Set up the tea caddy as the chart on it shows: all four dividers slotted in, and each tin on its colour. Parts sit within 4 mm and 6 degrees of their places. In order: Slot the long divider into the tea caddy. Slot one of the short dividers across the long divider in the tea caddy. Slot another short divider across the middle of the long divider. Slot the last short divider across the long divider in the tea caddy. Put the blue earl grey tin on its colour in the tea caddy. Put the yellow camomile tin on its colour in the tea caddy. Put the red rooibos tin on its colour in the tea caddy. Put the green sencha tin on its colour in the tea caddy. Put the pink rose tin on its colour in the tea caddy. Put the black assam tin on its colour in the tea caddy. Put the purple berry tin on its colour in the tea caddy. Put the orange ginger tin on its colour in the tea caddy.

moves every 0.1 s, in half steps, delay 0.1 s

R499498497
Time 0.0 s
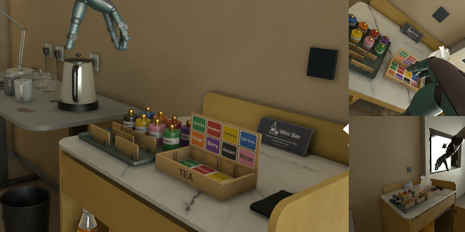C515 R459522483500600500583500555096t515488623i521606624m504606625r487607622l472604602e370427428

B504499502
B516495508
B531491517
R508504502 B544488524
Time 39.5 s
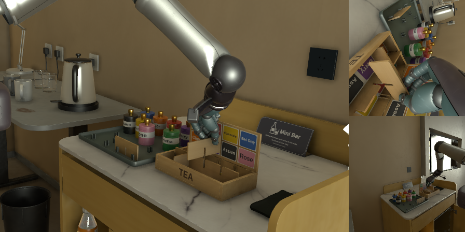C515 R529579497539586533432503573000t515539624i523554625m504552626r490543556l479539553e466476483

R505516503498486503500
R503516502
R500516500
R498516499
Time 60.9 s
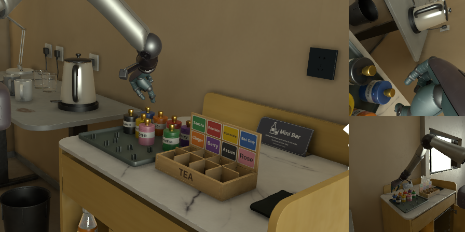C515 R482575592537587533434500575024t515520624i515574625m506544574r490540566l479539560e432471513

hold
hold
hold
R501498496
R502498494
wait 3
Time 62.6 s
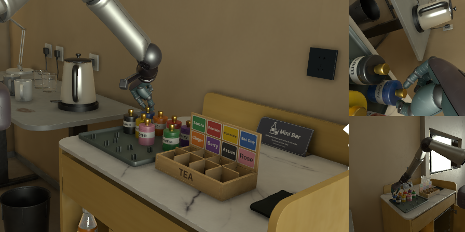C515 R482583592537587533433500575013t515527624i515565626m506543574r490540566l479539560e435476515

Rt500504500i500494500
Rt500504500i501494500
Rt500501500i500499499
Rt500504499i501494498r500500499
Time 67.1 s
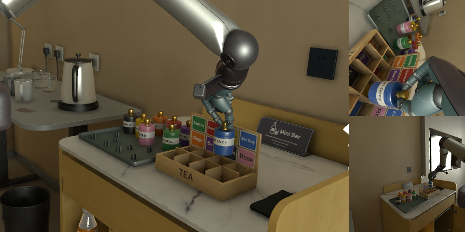C515 R536566488539587530440500580005t515531624i516558625m506544568r490540561l480538555e466469472

hold
R508504491499500497500
hold
hold
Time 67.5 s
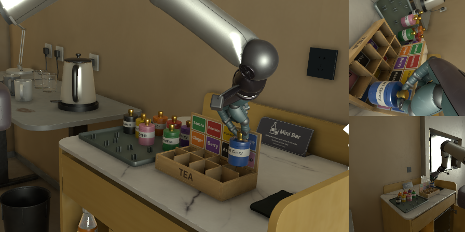C515 R543569482540587529441500581005t515531624i516558625m506544568r490540561l480538555e471475468

hold
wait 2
R496496502
hold
hold
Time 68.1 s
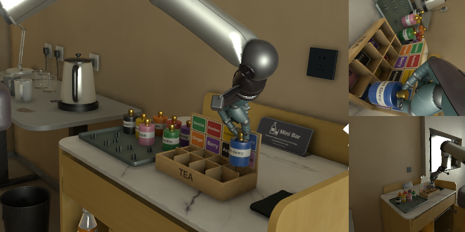C515 R543569482540587529441500581005t515531624i516558625m506544568r490540561l480538555e471475468

hold
R497498501
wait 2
R499504502502502501500
R501510503
R501522503
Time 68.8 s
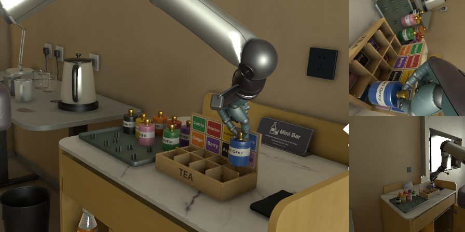C515 R543569482540587529441500581005t515531624i516558625m506544568r490540561l480538555e471475469

R501530503
R499540502
R498546499
R498548499
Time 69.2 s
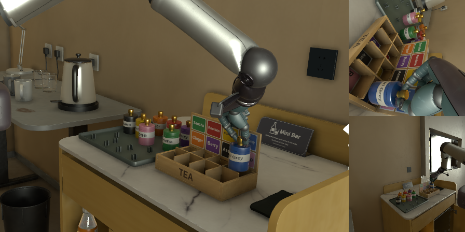C515 R543574483540587530441499581005t515531624i516558625m506544568r490540561l480538555e473479468

R497544498
R497534501501500498500
R497524501
hold
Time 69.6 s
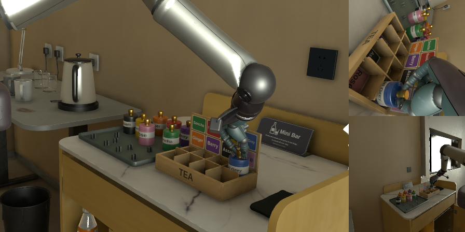C515 R543581483540587530441499581005t515531624i516558625m506544568r490540561l480538555e474482468

hold
hold
hold
Rt502511497i502490497l500499500
R497496498t501504499i501497499l500499500
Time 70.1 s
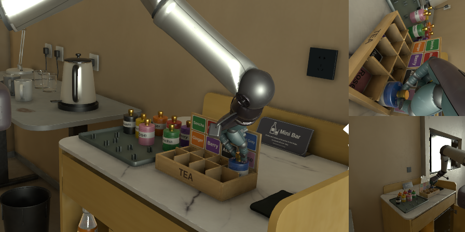C515 R543582483540587530441499581005t515531624i516558625m506544568r490540561l480538555e475483468

R497494498t500499500i500501500l500501500
R496488499t500497500i499503500l500501500
R485468512t500495500i499504500e488472504
R470450528t500487500i499515500m500500502r500500502l500500502e473448516
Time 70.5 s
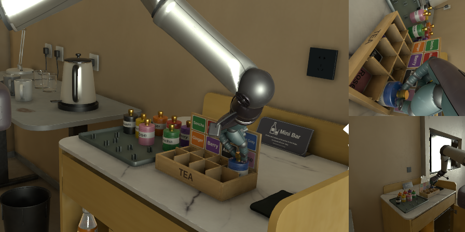C515 R543582483540587530441499581008t515529624i516560626m506544568r490540561l479539555e475483468

R442446555500498500500t500490500i499513500m500499503
R419454579500496500500t500495500i500509500m500499504r500500502
R403472596r500500502l501500502
R397484605500496500500t500501500m500500502r500500502
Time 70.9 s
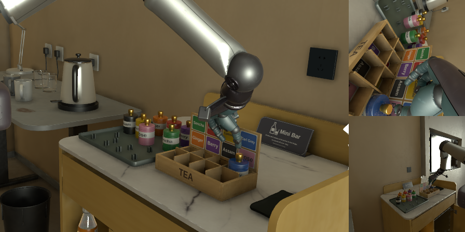C515 R536575490540586530441499581025t515518624i515573626m506543571r490540563l479539556e469473472

R397492609500496500500t500501500m500501502r500500502
R400496611500496500500r500500502l500500501
R405496615500496500500l500500501
R409498617499494502500
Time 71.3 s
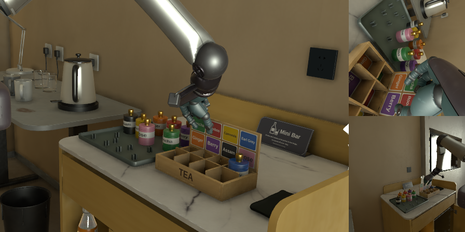C515 R520573507540586531439499579024t515519624i515574626m506543574r490540565l479538558e459464481

R412496622l500501501
R416498624500496500500
R419496626500496500500
R422498626500496500500
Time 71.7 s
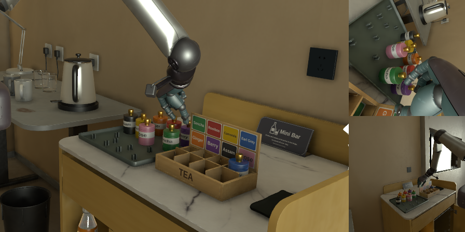C515 R504573529539587532437500578024t515520624i515574626m506544574r490540566l479539559e447459490

R422496626500496500500
R422498626500496500500
R422498626501496498500
R424502622501496498500
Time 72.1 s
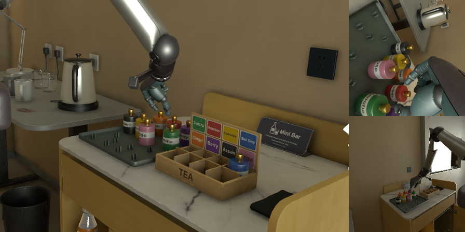C515 R492572549538587532435500576024t515520624i515574626m506544574r490540566l479539560e439458497

R433510609
R444516588500496500500
R465514556
R481508528
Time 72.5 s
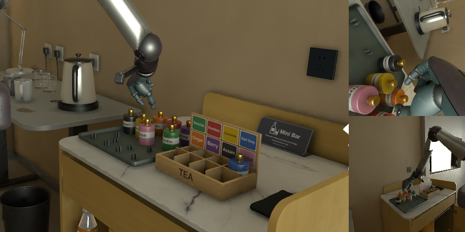C515 R482574565538587533434500575024t515520624i515574626m506544574r490540566l479539560e435459502

hold
hold
hold
hold
hold
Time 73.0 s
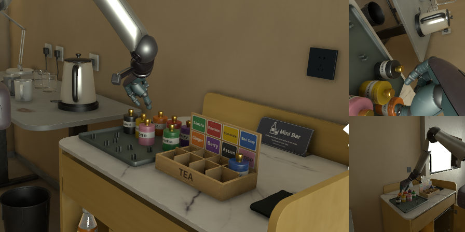C515 R480575569537587533433500575024t515520624i515574626m506544574r490540566l479539560e434460504

R501498496
R502498494
hold
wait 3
R502514497t500505500i500494500
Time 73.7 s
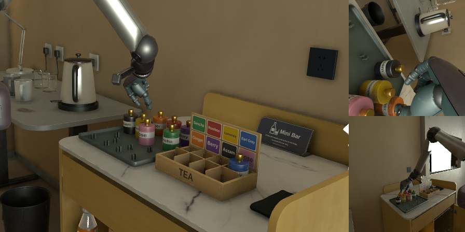C515 R480575568537587533433500575024t515520624i515574626m506544574r490540566l479539560e434460504

R501530498
R501540498t500505500i500494500
R501540498t500504500i500494500
R499534497t500504500i500494500
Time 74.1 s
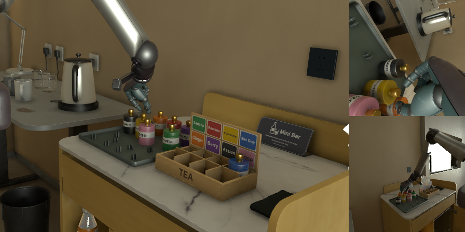C515 R480581568537587533433500575015t515525624i515567626m506544574r490540566l479539560e436464505

R499524497t500504500i500494500
R499514497t500505500i500493500
Rt500505500i501493500
Rt500505500i501493500
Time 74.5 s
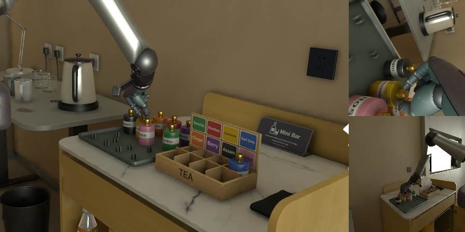C515 R480584568537587533433500575007t515530625i515560626m506544574r490540566l479539560e438466506

Rt500503499i501495498
Rt501509497i501490496m500500498r500500498l500500498
Rt502514495i503485494m500500497r500500497
Rt502511497i502490497m500500497l501500497
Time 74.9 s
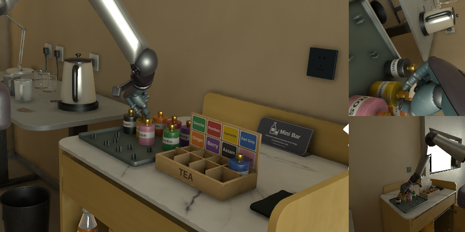C515 R480584568537587533433500575006t515530624i516558626m506544573r490540565l479539559e438466506

Rt501508498i501492497m500500497r500500497
Rt501506499i500494498m500500497r500500497l501501498
Rm500500497r500500497l500500498
Rl501499499
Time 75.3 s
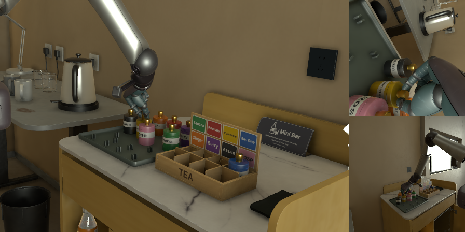C515 R481584568537587533433500575007t515530624i516559626m507544568r490540560l479539555e438466506

Rm500500498l501498499
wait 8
R499470497
R499438497
R499398497
